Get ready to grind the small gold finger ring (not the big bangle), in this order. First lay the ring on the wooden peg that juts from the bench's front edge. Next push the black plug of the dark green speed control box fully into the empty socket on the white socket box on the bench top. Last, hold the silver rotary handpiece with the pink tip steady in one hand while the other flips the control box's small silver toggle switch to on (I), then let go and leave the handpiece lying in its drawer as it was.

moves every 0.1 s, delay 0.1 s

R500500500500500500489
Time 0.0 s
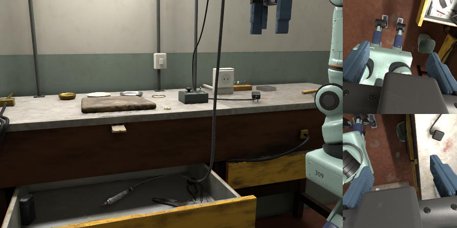C513 R592489554500600500471500596094e631464499 L556496445500600500471500596094e617474423

R487504497500504501500
R467510492500510501480
R449518489501514502500
R440524488501515504492
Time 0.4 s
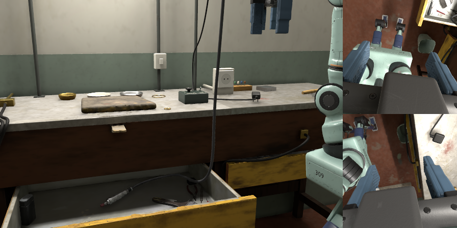C513 R586491552499600500477500597074e630464500 L557496445500600500471500596094e617474423

R438528489501514505500
R439531490500512507493e482502506
R439533492500511507500
R440535494500510508493
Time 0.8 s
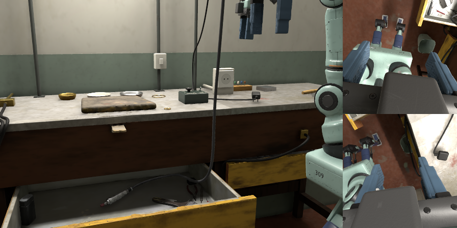C513 R566500549494600502492498600059e624464502 L557496445500600500471500596094e617474423

R440537496500510509500
R441538497500509510494
R441539499501508510500
R442539500501508511500
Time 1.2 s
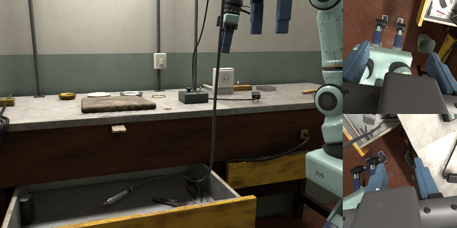C513 R546512549485599503504497600046e618465507 L556496445500600500471500596094e617474423

R442541502501507512500
R443542503501507513500
R444542505501507513500
R444543507501507514500
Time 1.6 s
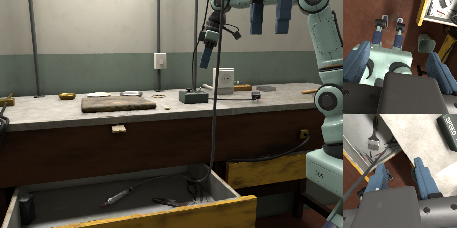C513 R527526550473596506513497599046e612468514 L556496445500600500471500596094e617474423

R445543509501506515500
R446544511502506517500
R448545514502506518500
R449545516502506519500
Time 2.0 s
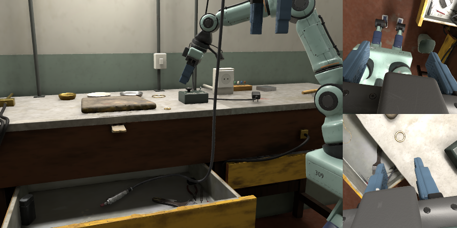C513 R509540553459590511521498598046e605473524 L556496445500600500471500596094e617474423

R460537514502505516500
R475522509
hold
R497502501501500502500
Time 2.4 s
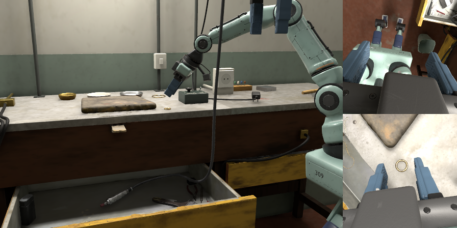C513 R497551557446583515526500596046e598479531 L556496445500600500471500596094e617474423

hold
hold
hold
R497513501
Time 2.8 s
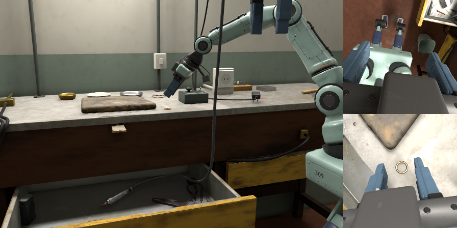C513 R497552557445582515526500596046e598479532 L556496445500600500471500596094e617474423

R494526501500501501500
R492533502500502501500
R492530502e488512511
R494521501e491510508
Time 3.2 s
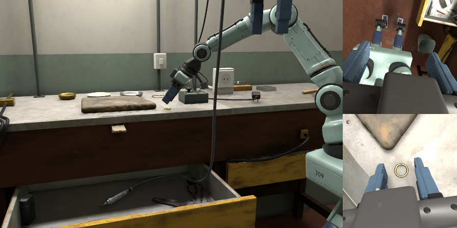C513 R495559558444581516528500596046e596481534 L556496445500600500471500596094e617474423

R497514501e494507506
R498509500e497504503
hold
R499502500
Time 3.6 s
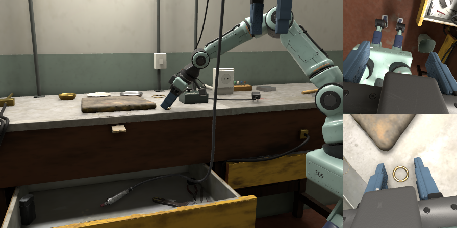C513 R494564558444581516528500596046e593484536 L556496445500600500471500596094e617474423

hold
hold
R500501500500500500476
hold
hold
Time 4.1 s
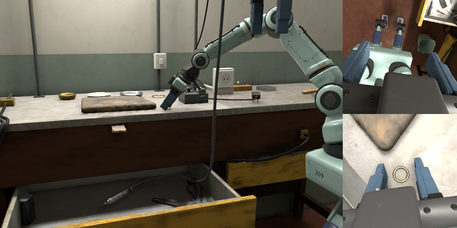C513 R493564558444581516528500596037e593484536 L556496445500600500471500596094e617474422

hold
hold
R500501500500500500493
R500501500500500500504
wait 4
R499485491501498499500
R495472481501495499500
R482467467502489499500
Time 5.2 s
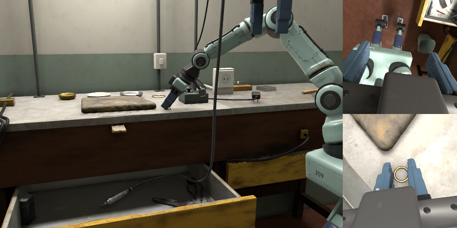C513 R494564558444581516528500596026e593484536 L556496445500600500471500596094e617474422

R469476459502483499500
R454488457502478500500
R444497461501476501500
R440504464500476503500
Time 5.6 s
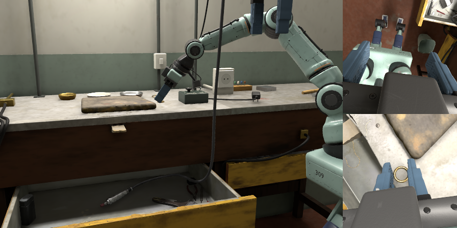C513 R485555546443582509512497599026e590486535 L557496445500600500471500596094e617474422

R440509466498476505500
R445513466497476507500
R452516465497477508500
R462518461496477509500
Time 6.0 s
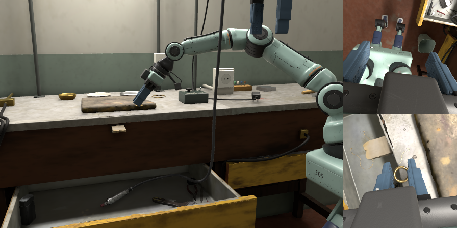C513 R465557535440579491484498599026e575503538 L556496445500600500471500596094e617474422

R473518459496478509500
R484512469496485507500
R492506484498492504500
hold
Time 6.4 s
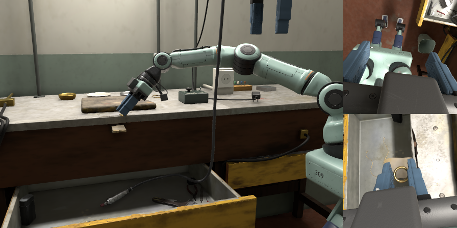C513 R454563522437573473460500592026e566517537 L556496445500600500471500596094e617474422

hold
hold
R497512498
R495524496e495516501
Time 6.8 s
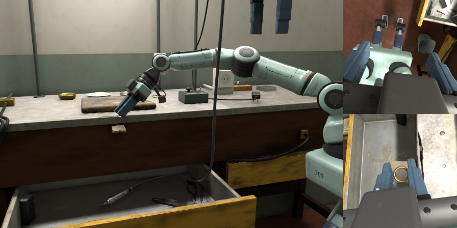C513 R453563521437572471458500591026e565518537 L556496445500600500471500596094e617474423

R494528495
R495523496
R497514498
R498508498
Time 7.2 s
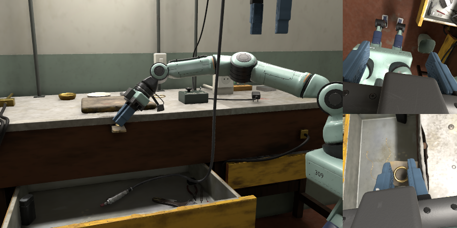C513 R451571520437572471458500591026e563523537 L556496445500600500471500596094e617474422

R499505499
R499502500500500500510
hold
hold
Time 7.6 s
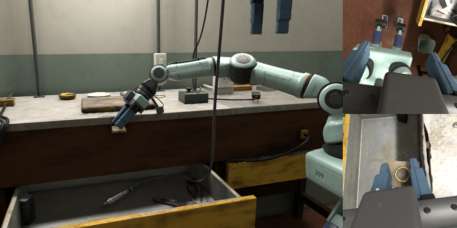C513 R451572518437572470458500591036e563524536 L557496445500600500471500596094e617474422

hold
hold
hold
R502494503
R505486503500500500503
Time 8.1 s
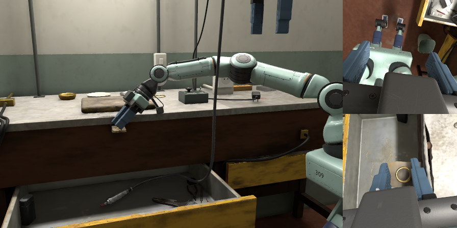C513 R451572519437572471458500591036e563524536 L557496445500600500471500596094e617474422

R511474506
R518467511500501500500
R528468517498507496500
R537475522496514490500
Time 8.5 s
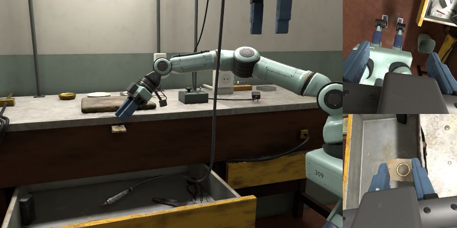C513 R455565521437572471459500591039e566519538 L556496445500600500471500596094e617474422

R546484529494520486500
R553489533493524484504
R557493536493526483500
R559494536492526483500
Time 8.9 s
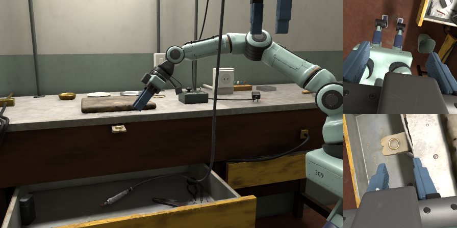C513 R470559530442579480481511598043e577504542 L556496445500600500471500596094e617474422

R560496537492527483500
R560496537492527484503
R561496537492526485500e534469492
R560495536492526485500e532472490
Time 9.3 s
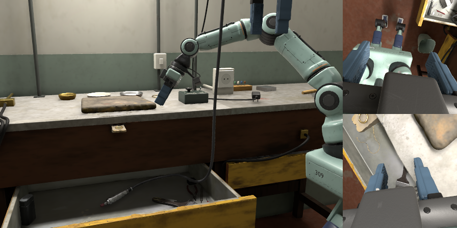C513 R490557541452587488514521597046e589490541 L556496445500600500471500596094e617474422

R560495535492526486500e529475487
R560494535492526486503
R560494535492526487500
R560494535492525487500
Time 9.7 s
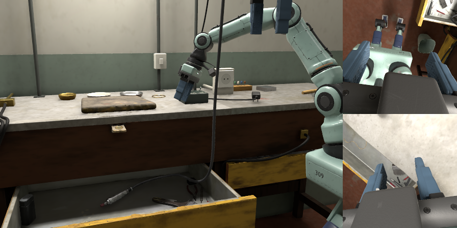C513 R511555553464593492546525585049e599481536 L556496445500600500471500596094e617474423

R560494535492525487500
R560494535493525488500
R560494534493525488500
R560493534493525489500
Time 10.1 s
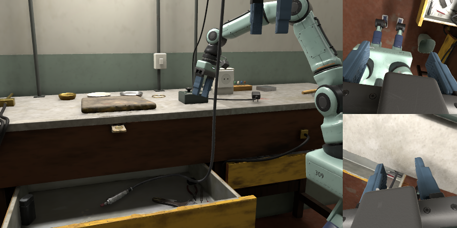C513 R531553564475596493572524566049e605475530 L556496445500600500471500596094e617475423

R560493534493525489500
R559493534493524490500
R559493534493524490500
R559493533494524490500
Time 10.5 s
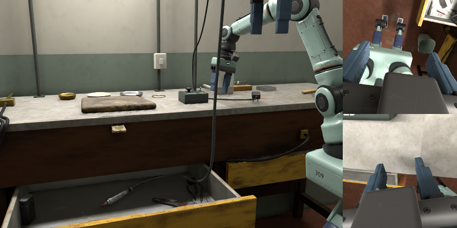C513 R551551575484598491589519541049e608473526 L556496445500600500471500596094e617475423

R560493533494524490500
R559493533494523491500
R559493533494523491500
R559493533494523492500
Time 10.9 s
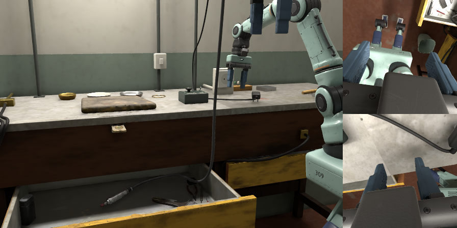C513 R571549585491599487598511514049e609473528 L556496445500600500471500596094e617474423

R559493533495523492500
R556493531495522492500
R540495522496515494500
R522498512
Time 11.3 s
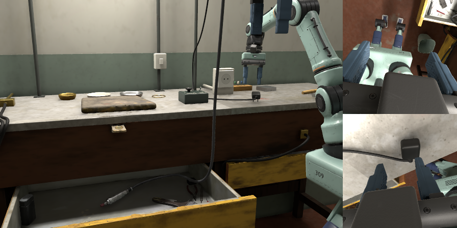C513 R590546596496598482599502487049e611475534 L556496445500600500471500596094e617474423

hold
hold
hold
hold
R499515498500500501497
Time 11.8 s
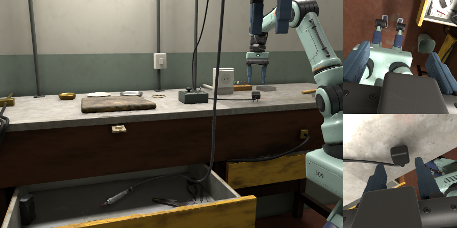C513 R594546597497598480599500483049e612476537 L556496445500600500471500596094e617474423

R499529495
R499535494
R500530495500500501500
R500521497
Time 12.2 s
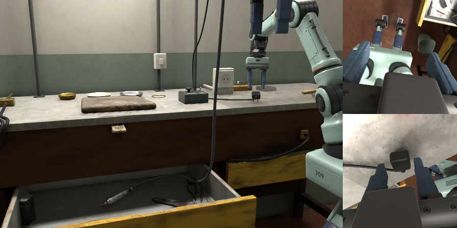C513 R594553596496598480599500483046e612476537 L556496445500600500471500596094e617474423

R500513497
R500508498
hold
hold
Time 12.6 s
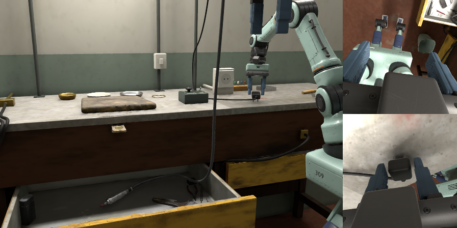C513 R594559595495598480599501483046e612477538 L556496445500600500471500596094e617474423

hold
R500500500500500500460
R500500500500500500460
R500500500500500500460
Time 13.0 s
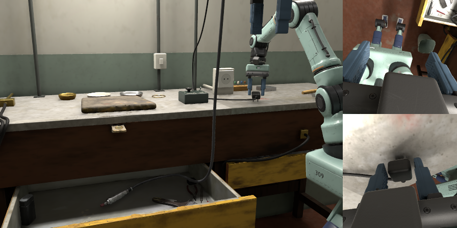C513 R594559595495598480599501483043e612477538 L556496445500600500471500596094e617474423

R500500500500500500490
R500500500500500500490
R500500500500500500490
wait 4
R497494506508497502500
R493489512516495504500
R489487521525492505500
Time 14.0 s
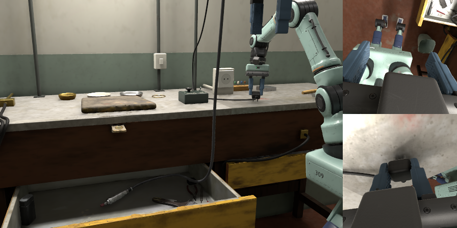C513 R593559596495599484599503485035e612476537 L556496445500600500471500596094e617475423

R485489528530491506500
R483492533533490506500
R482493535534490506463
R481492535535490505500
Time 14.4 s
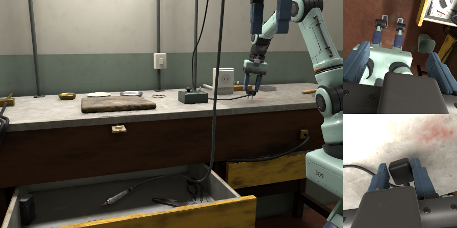C513 R589555605489598517599511498042e611472528 L556496445500600500471500596094e617474423

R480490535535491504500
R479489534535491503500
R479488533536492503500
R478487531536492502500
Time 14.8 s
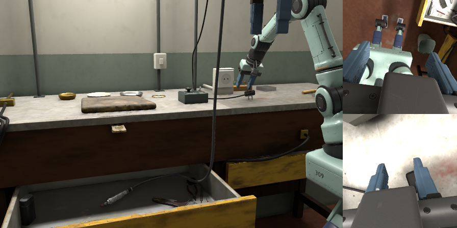C513 R582552617482584552598512514044e611470522 L556496445500600500471500596094e617474423

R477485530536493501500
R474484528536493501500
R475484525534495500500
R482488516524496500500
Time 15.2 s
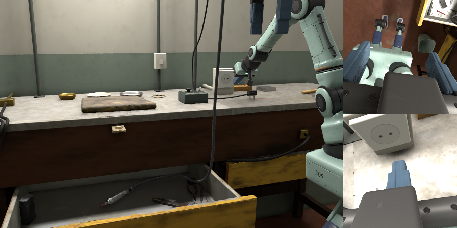C513 R575548627476556579596505526000e610471523 L556496445500600500471500596094e617474423

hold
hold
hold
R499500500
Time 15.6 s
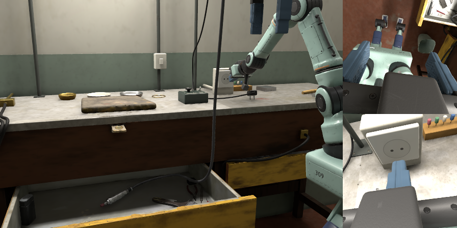C513 R572545630474543586596500529000e609472526 L556496445500600500471500596094e617474423

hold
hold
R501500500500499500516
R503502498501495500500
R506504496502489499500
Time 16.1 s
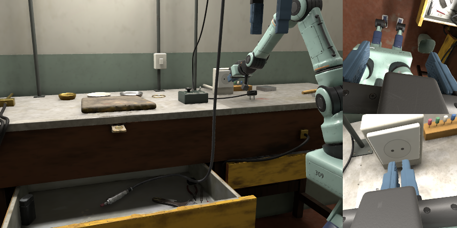C513 R571545630474543586596500529016e609472526 L556496445500600500471500596094e617474423

R507507494502485499500
R508508492502483499515
R509507491501481499500
R512505491499478499500
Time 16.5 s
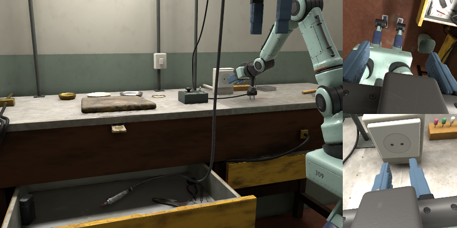C513 R574547628461541582590498544031e610472526 L556496445500600500471500596094e617475423

R514504490498475499513
R519502490496471498500
R522501489494467497510
R527499488492465496500
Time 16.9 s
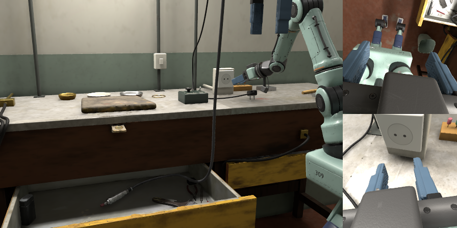C513 R579548625439543567573498568054e612472529 L556496445500600500471500596094e617475423

R529499486490464495500
R531499485489464494500e512518536
R531499485488464493500
R531501485487464493500
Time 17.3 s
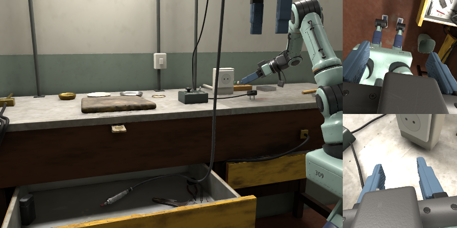C513 R588547621421552533541503591054e616476539 L556496445500600500471500596094e617475423

R531503484486465492500e512531543
R531505483485466492500e512534543
R529506483485467492500
R522505487488475494500
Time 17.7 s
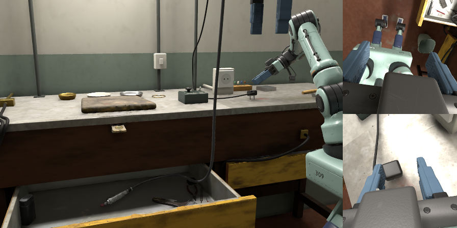C513 R598548616421561492503517598054e621486552 L557496445500600500471500596094e617475423

R513503492493485497500
hold
hold
hold
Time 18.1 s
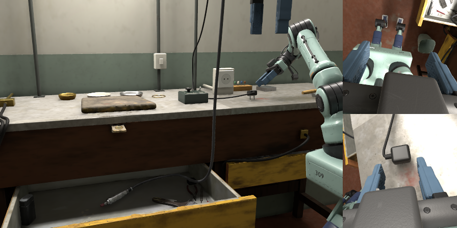C513 R603549613426562473486526596054e623493560 L556496445500600500471500596094e617475423

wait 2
R491510497500500500496
R482519493500500499500
R478524492
R480521493
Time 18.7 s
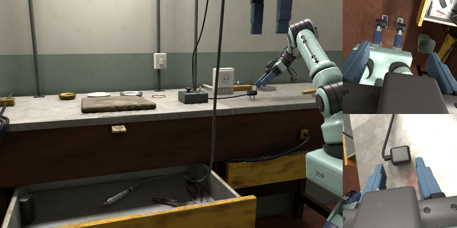C513 R600551612426562473486526596050e622493560 L557496445500600500471500596094e617475423

R487515495
R491510496
R495505498
R497503499
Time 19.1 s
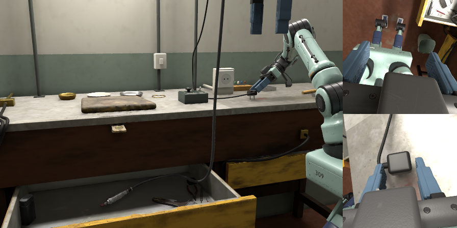C513 R595557610427563473486526596050e620493559 L556496445500600500471500596094e617475423

hold
hold
R500500500500500500460
R500500500500500500460
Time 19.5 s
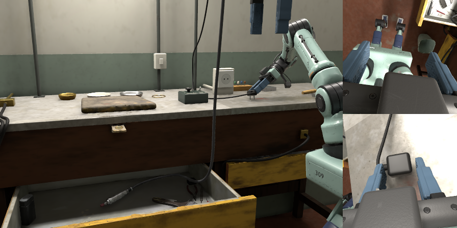C513 R594558610427563473486526596050e619493559 L556496445500600500471500596094e617475423

R500500500500500500461
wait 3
R493494503509499503500
R487488506518498506500
R482486510528498510500
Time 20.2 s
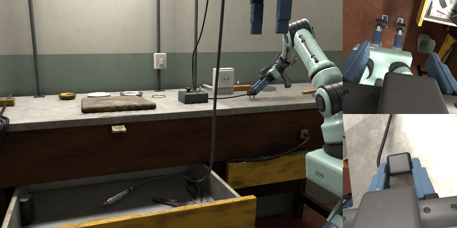C513 R594558610427563474486524596039e619492559 L556496445500600500471500596094e617475423

R482489513534498512500
R482493516538498512500
R483494518539498512500
R482493518540498512500
